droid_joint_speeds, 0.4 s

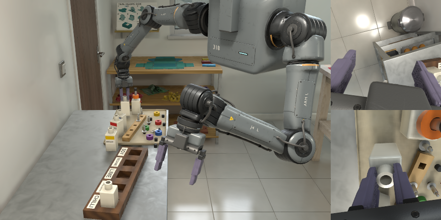R joints 61 91 -131 55 -24 34 6, 97 -820 982, -1 0 -100, -93 35 1, 26. L joints 13 17 -24 118 40 -110 20, 490 220 1142, 33 1 -94, 50 -85 17, 94. Torso joints 637. Camera 967 874 1640, -52 -77 -36, -82 57 -1

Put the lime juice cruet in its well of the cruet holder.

[-0.20, 0.49, 1.09, 0.38, -0.97, -0.33, -0.57, 1.00, 0.00, 0.00, 0.00, 0.00, 0.00, 0.00, 0.00, 0.00, 0.001]
